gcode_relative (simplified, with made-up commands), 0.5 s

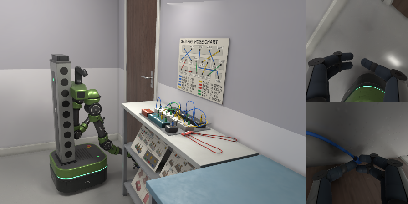R 600 -151 28, 38 50 -78, -43 84 33, 0, tips 0 -9 129, 12 13 132, -12 4 128. L 358 341 343, 11 33 -94, 48 -84 -24, 16, tips 0 17 130, 12 -16 131, -12 -16 130. Base. Camera -596 -2132 1334, 55 80 -24, 83 -55 3

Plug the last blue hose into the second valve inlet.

T1 G91 G1 X-7.8 Y1.2 Z20.4 A0.4 B-1.0 C0.0 S0.0
